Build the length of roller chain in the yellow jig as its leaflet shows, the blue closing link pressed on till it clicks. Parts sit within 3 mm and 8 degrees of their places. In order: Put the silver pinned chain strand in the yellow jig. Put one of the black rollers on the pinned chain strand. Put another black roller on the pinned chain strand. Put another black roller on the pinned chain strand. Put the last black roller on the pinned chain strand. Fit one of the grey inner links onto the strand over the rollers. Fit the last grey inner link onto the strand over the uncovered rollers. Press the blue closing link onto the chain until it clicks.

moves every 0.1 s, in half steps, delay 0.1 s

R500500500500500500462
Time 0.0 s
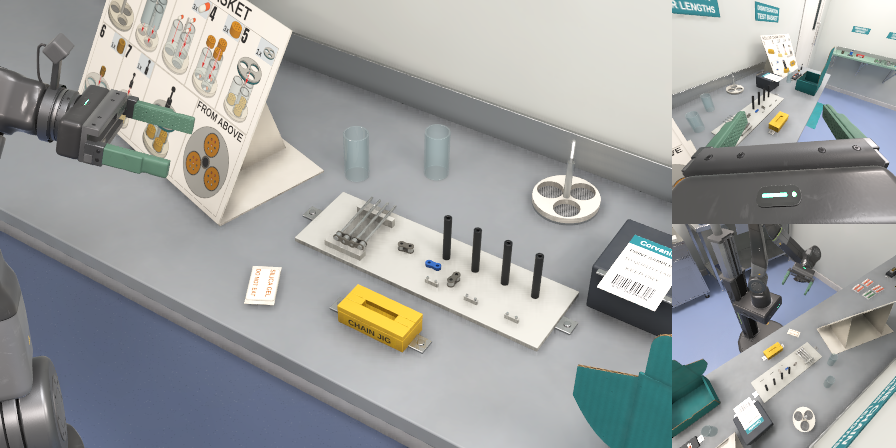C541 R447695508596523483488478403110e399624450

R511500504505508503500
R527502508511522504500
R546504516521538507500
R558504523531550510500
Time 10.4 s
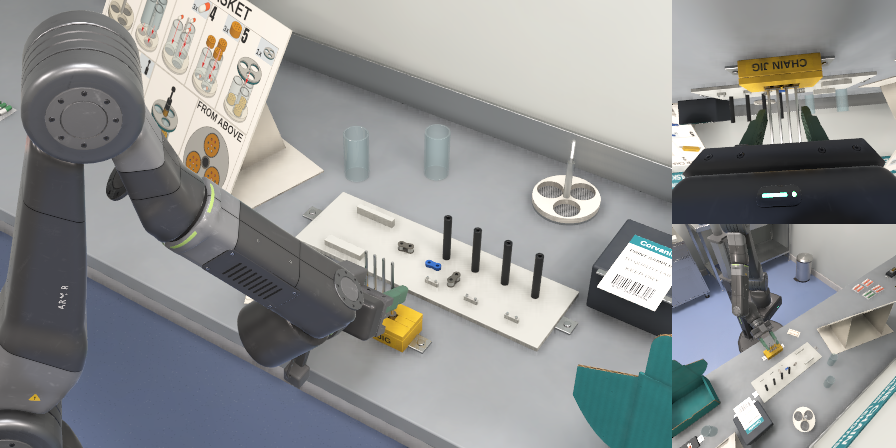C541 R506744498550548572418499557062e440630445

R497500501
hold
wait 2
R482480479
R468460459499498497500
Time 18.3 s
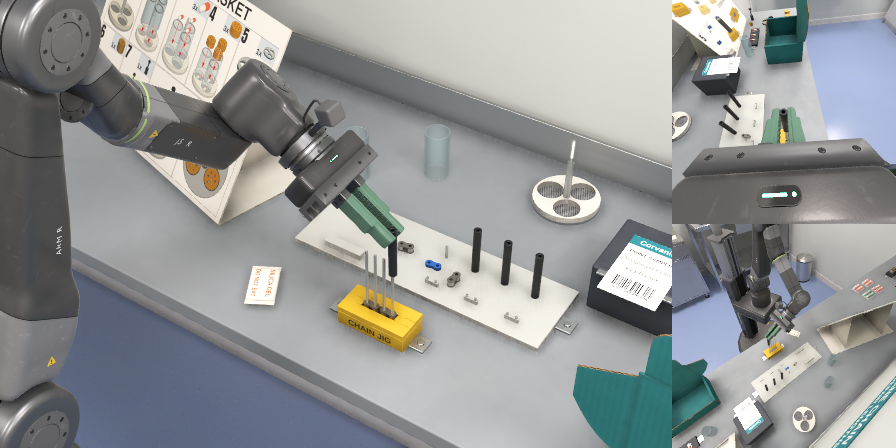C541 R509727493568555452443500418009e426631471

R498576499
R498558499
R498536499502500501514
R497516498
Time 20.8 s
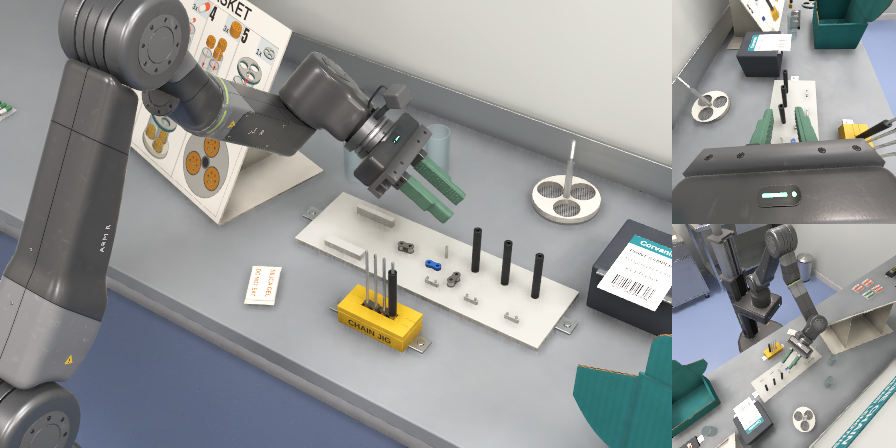C541 R532738522574556462454500411030e442647492

R506518494
hold
hold
hold
R511508492
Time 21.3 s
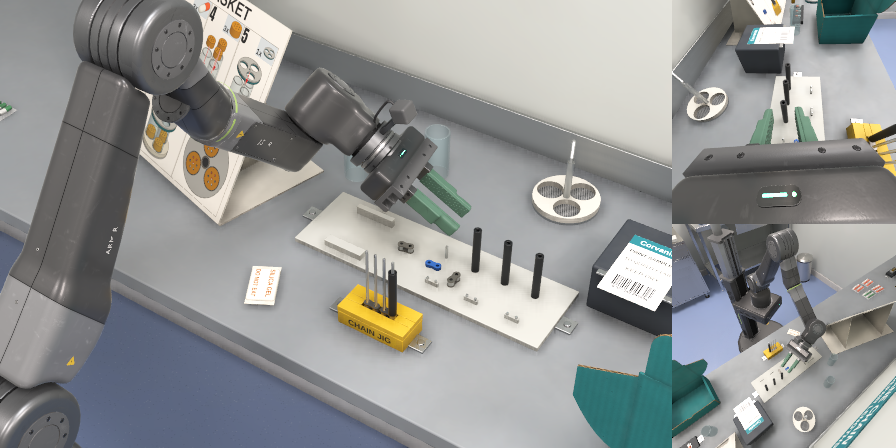C541 R532740522574556462455500411030e443648493

R524520486
R528522483
R521516487502500501500
R511508492
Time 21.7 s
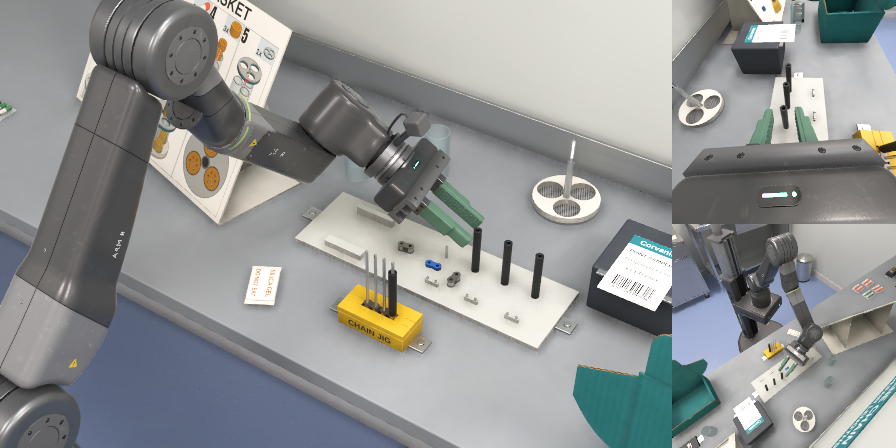C541 R538745519573557462454500411030e448650493

hold
hold
R497498498500500500470
hold
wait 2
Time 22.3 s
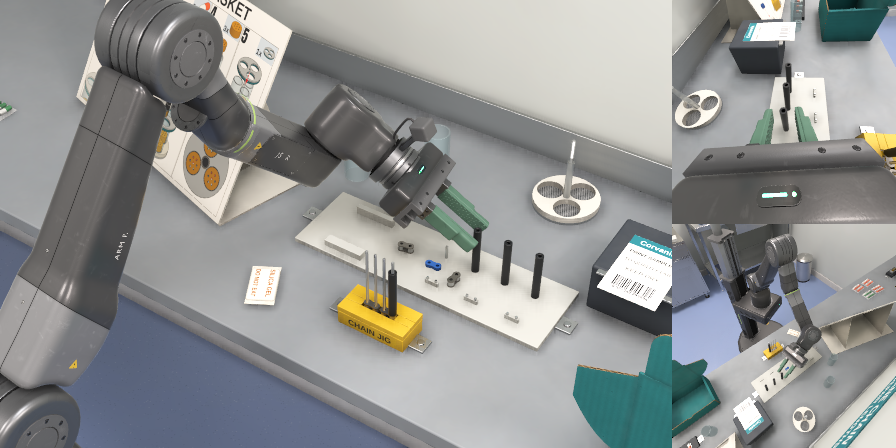C541 R538745519573557462454500411030e448651493

hold
hold
hold
hold
R498466499
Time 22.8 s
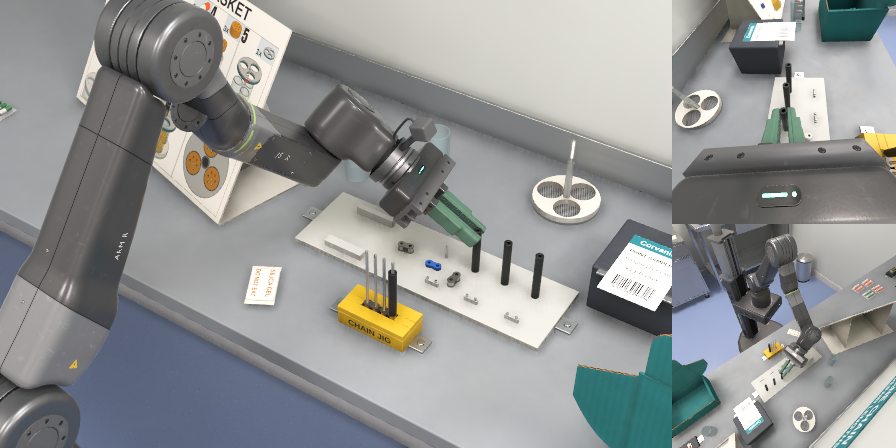C541 R538745519573557462454500411009e448651493

R496436495
R476420482501502498500
R453420465501506498500
R438424454500510500500
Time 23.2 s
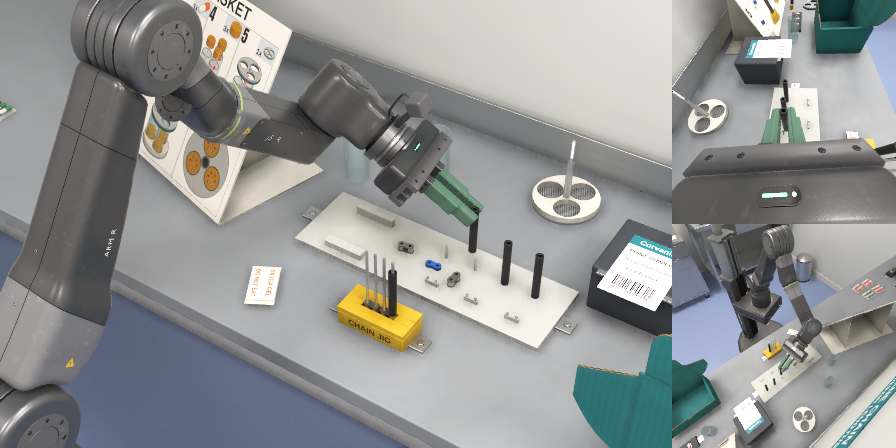C541 R532728514573557461452501412009e441642486

R432430449498512499500
R431432448498514499500
R429436447500514500500
R427452446499512502500
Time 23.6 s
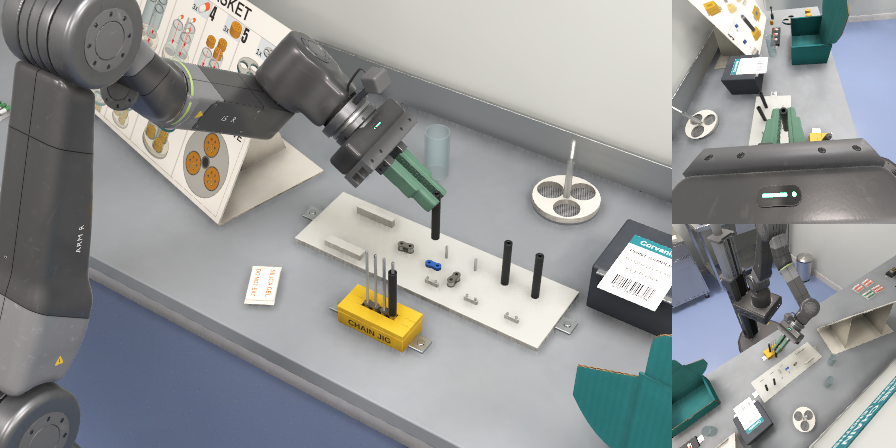C541 R519716505569556455445501416009e429633475

R429470447
R442488456500504500500
R458500468
R478506486
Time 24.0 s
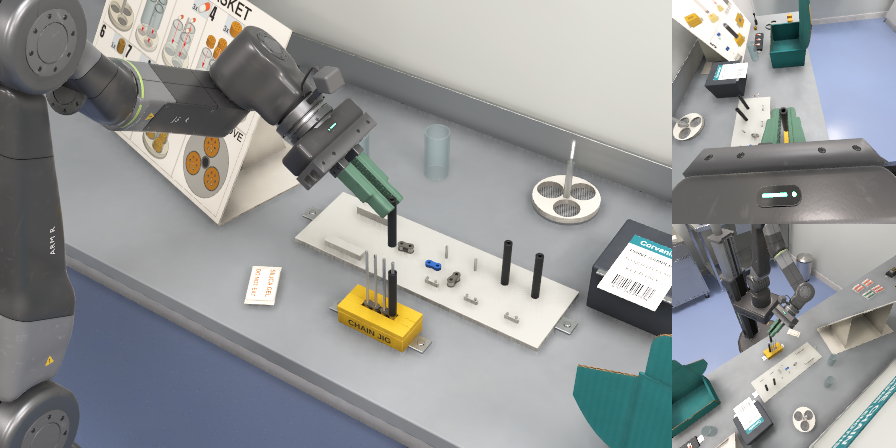C541 R507713495568556453443500418009e420628466

R493502496
hold
hold
hold
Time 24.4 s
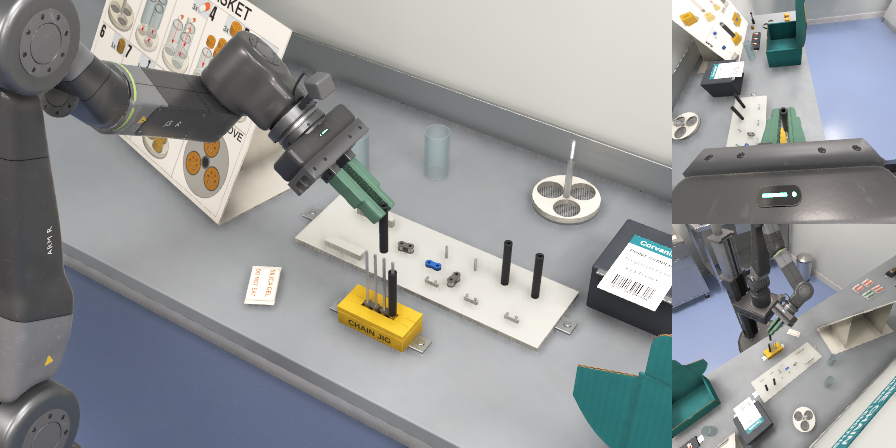C541 R506713496568556453442500418009e420628465

hold
R498500499
hold
R498500499
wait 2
R498510499
R498520499
R498524499
R498526499
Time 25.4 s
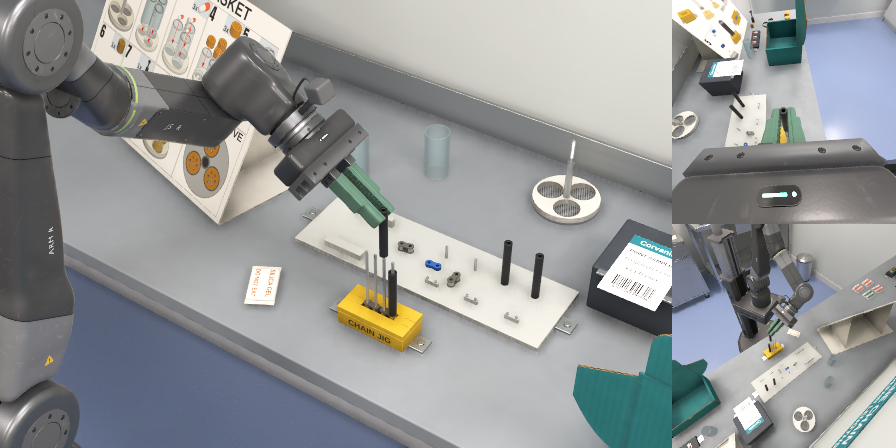C541 R506717496568556453442500418009e421629467

R498548499
R498570499
R500578500
R498574499
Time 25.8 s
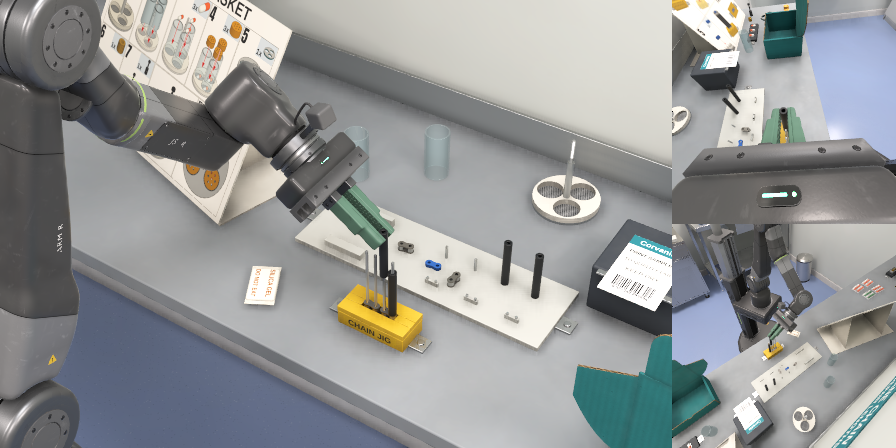C541 R506728496568556452442500418009e426632474

R498556499
R499536497500500500513
R498516499
hold
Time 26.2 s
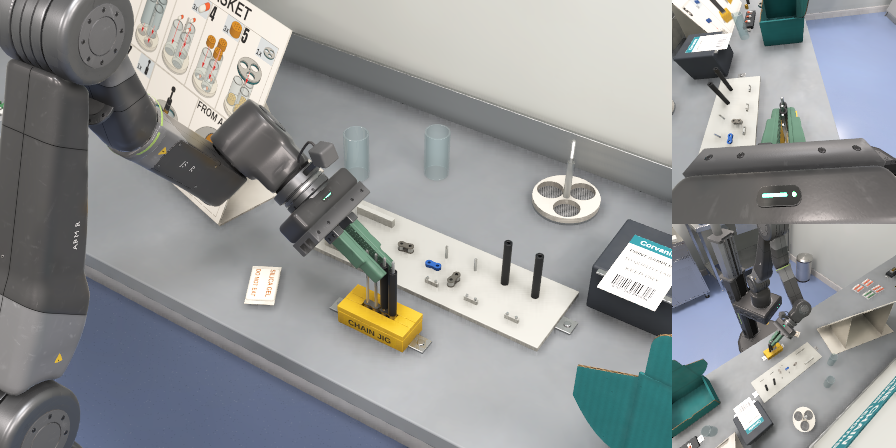C541 R507738496568556452442500418009e430636480

hold
hold
hold
hold
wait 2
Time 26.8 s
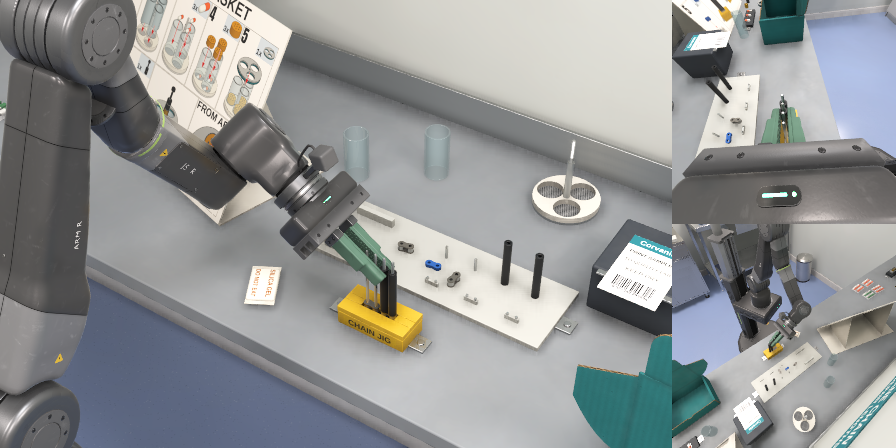C541 R507739496568556452442500418023e430636480

hold
hold
hold
hold
R499468497
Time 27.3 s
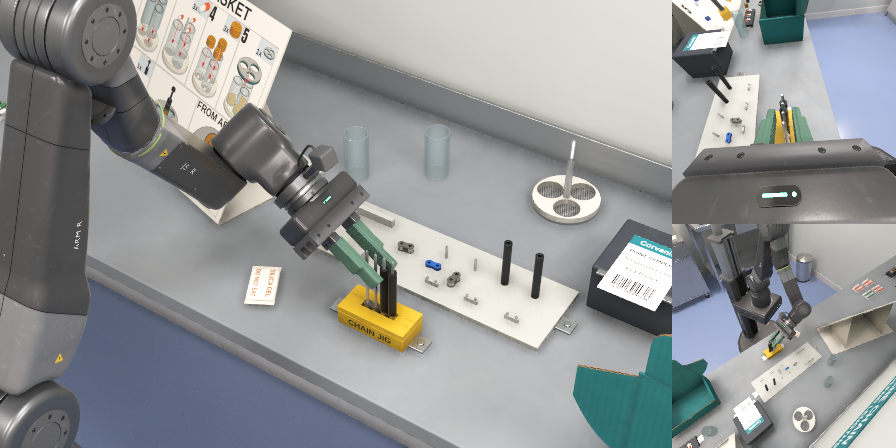C541 R507738496568556452442500418022e430636480

R501436498500500500507
R507416504
R518416512
R547444531500498500500
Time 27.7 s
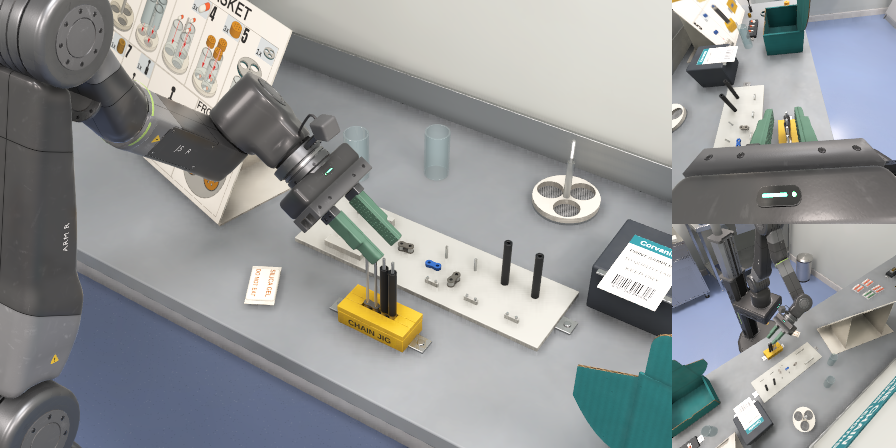C541 R510721498568557453443500418029e425631472

R574480548500496500500
R587502558498494499500
R587508558498494499500
R580524554501492498500
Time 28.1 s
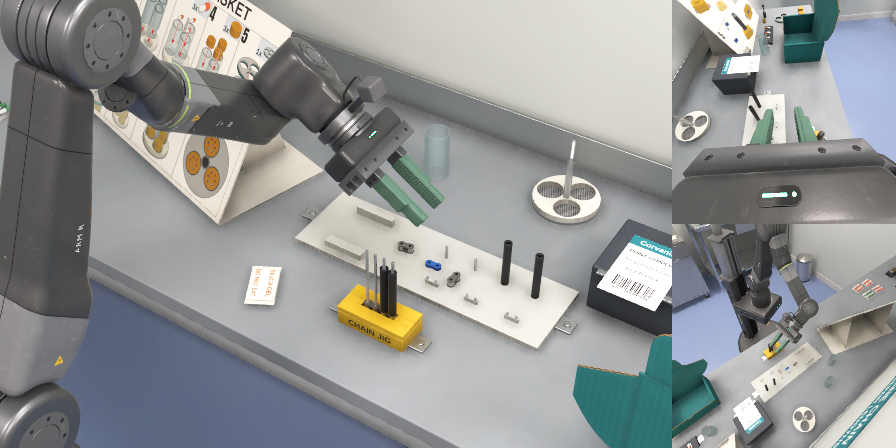C541 R526721508569556454445499416029e434637480

R572546547501492498500
R558566535501494498500
R545574523501496498500
R529562509
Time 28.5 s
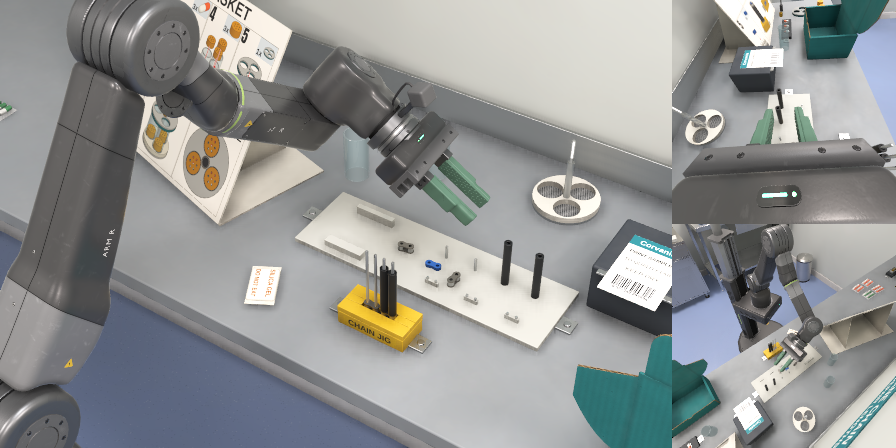C541 R540736516571556457449500414029e446647490

R517542498
R507520495
R501506498500498500500
hold
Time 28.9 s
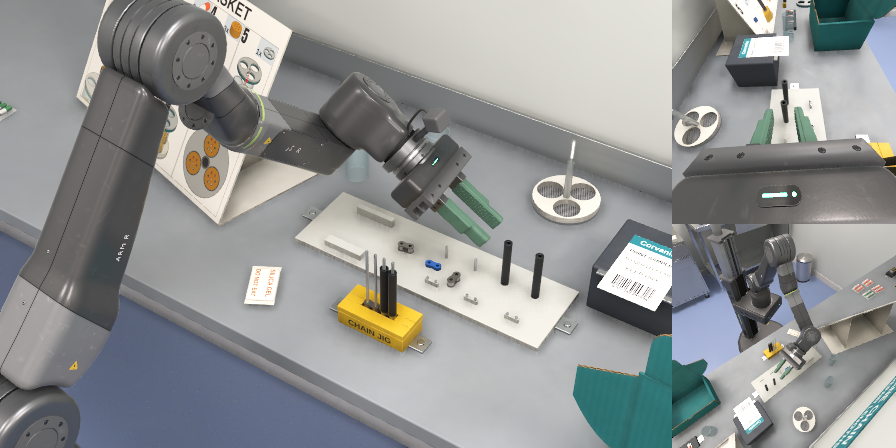C541 R542740516571556458449500414029e449650492

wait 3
R497498498
hold
hold
R510508490
R521518482
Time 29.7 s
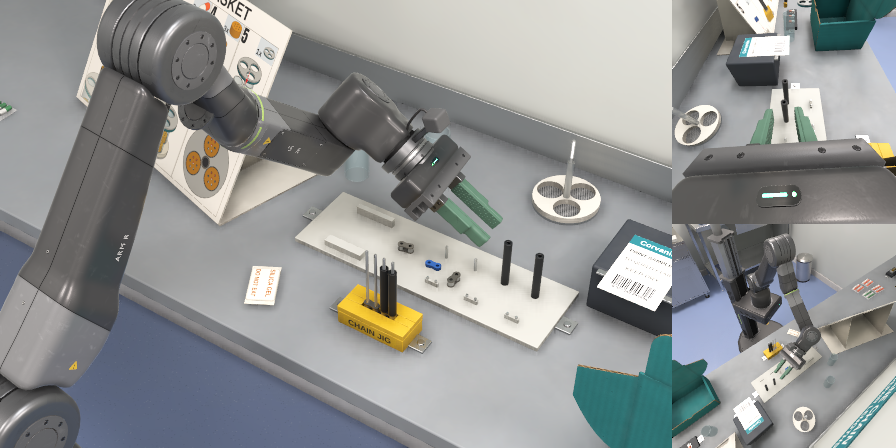C541 R542741516571556458449500414029e450651492

R525522480
R520516484
R510508490
hold
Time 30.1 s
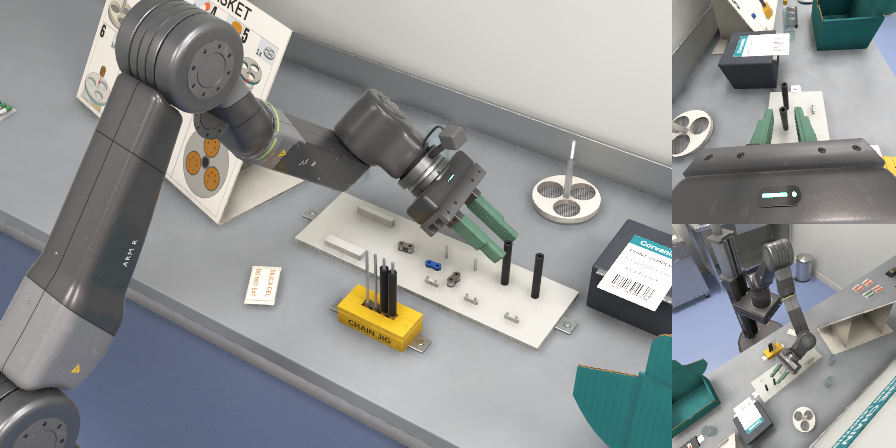C541 R547745512571556458449500414029e454653491

hold
R498498499500500500470
R498498499
hold
hold
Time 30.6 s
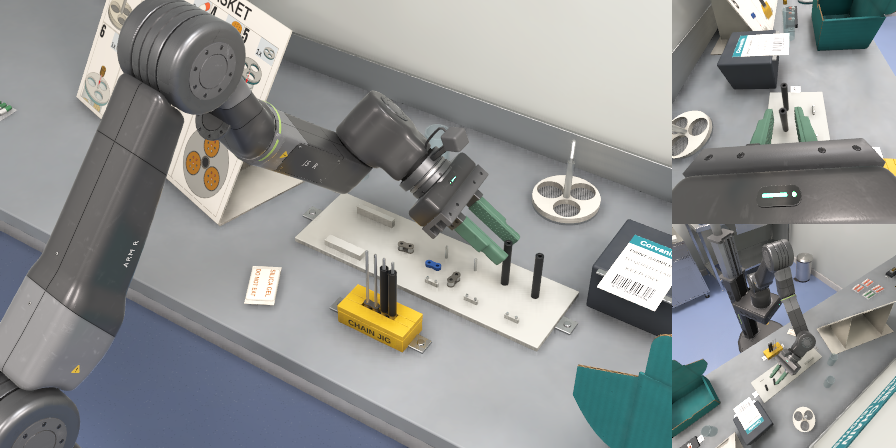C541 R547745512571556458449500414010e454653491

hold
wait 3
R497464498
R490430497
R462416486501502498500
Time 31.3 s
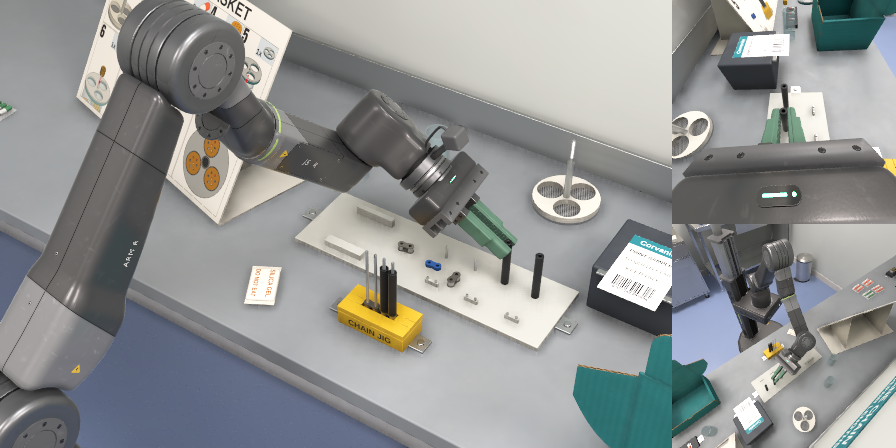C541 R547740512571556458449500414010e451649489

R433422476500504500500
R415428468500506500500
R408432467500508500500
R407436466500508500500
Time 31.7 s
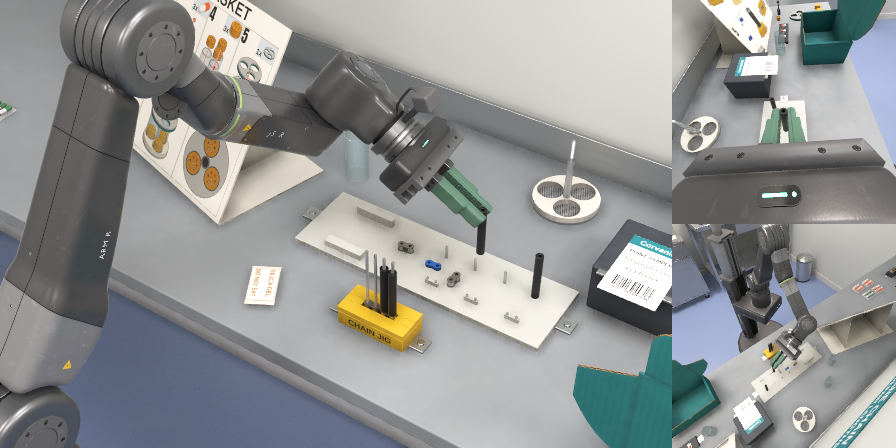C541 R533724507570556456447500415010e437638480

R407438466500508500500
R405450465500508500500
R407468466
R423488473
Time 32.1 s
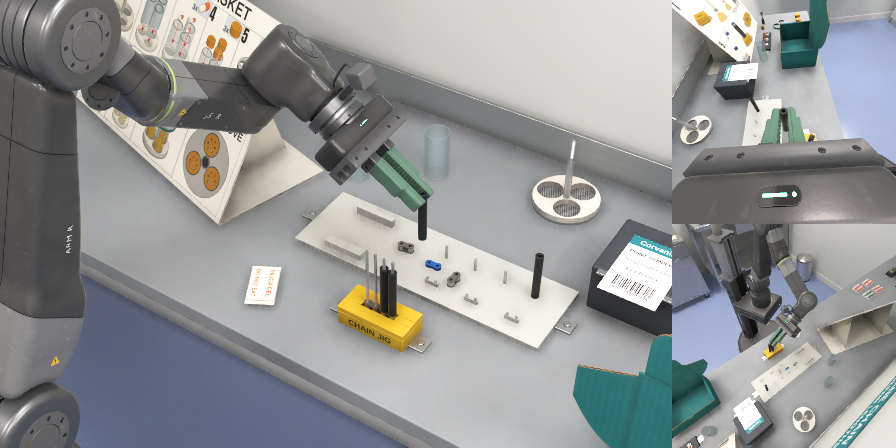C541 R511712500568556453443501418010e423630469

R445502479499502502500
R472506489
hold
R498500499
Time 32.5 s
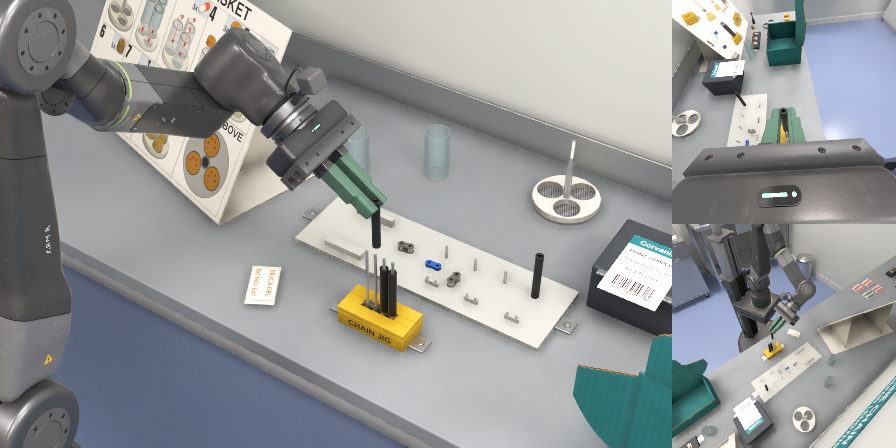C541 R504713497567556452442500418010e419628466

R498500499
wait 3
R500500500
hold
hold
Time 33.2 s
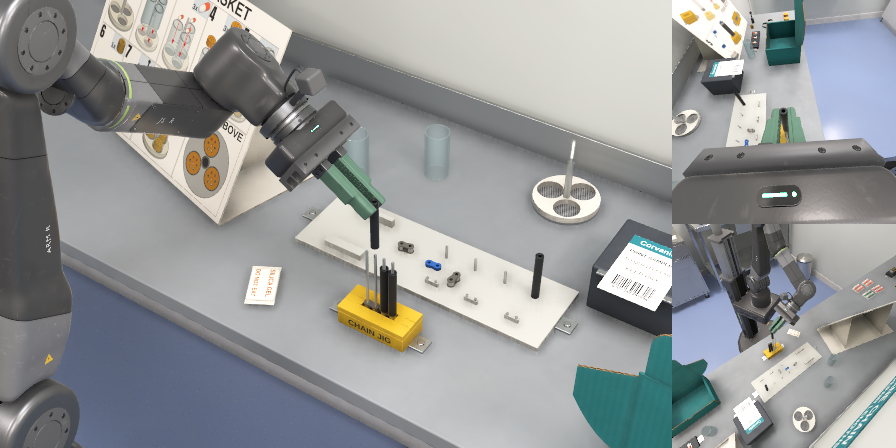C541 R504713497567556452442500419010e419628466

hold
R498510499498500499500
R497522498
R498526499
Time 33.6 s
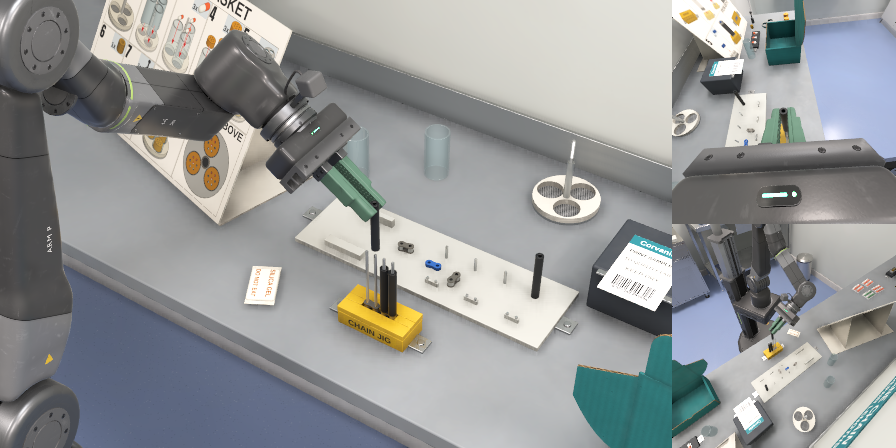C541 R504716497567556452442499419010e420629468

R498526499
R498546499
R498568499
R500578500
